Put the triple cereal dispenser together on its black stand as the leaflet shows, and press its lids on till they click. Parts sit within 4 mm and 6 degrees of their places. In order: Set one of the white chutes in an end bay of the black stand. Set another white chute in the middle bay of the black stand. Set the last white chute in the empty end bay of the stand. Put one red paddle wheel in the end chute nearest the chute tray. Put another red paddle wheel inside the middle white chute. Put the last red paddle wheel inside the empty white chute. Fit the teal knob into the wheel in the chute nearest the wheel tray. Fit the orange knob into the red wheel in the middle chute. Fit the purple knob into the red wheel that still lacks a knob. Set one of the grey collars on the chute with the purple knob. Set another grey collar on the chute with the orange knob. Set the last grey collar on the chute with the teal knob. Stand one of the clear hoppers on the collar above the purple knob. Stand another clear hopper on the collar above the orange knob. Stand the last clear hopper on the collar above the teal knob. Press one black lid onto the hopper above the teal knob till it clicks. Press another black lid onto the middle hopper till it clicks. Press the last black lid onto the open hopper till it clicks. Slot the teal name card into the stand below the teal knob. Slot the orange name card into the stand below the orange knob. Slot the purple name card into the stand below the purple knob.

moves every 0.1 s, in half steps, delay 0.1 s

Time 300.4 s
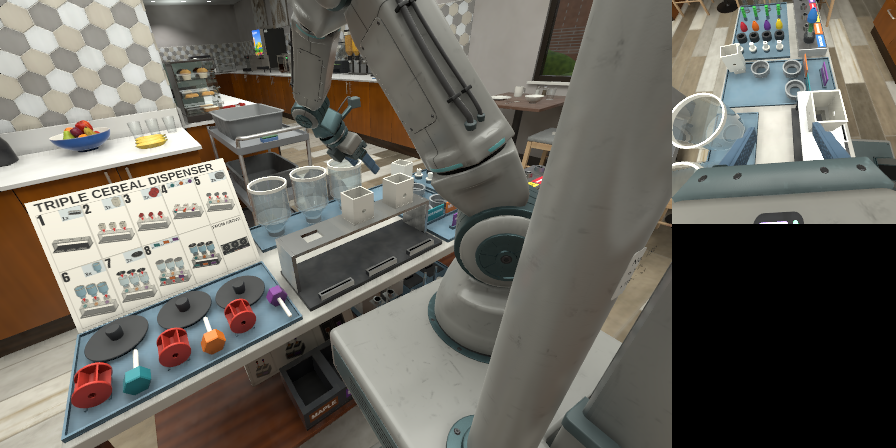C530 R519570453554576536557499418080e506475360

R531502612496496509500
R534502609497494507500
R537502608494494508500
R542502606494494508500
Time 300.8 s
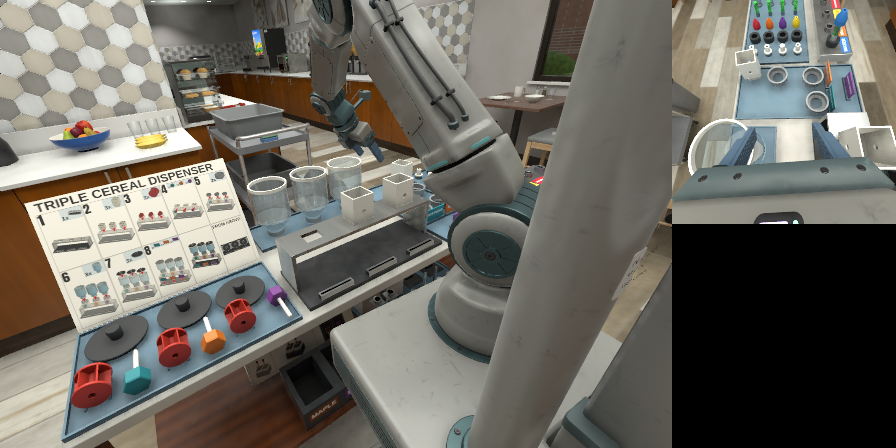C530 R525571475548580535559499420080e508481376

R545502605496494509500
R548502603496494509500
R555502599494494508500
R560504597494494508500
